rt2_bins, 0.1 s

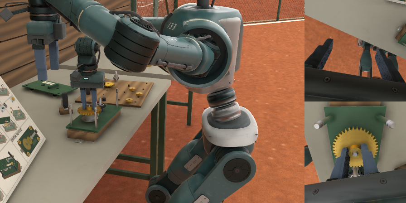R 400 -5 96, 0 0 -100, 100 1 0, 23. L 417 322 317, 0 0 -100, 0 -100 0, 80. Base. Camera 118 1154 559, 5 -93 -35, -100 -6 2

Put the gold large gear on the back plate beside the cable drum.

0 128 128 127 128 128 128 166 128 128 128 128 128 128 70 128 128 128
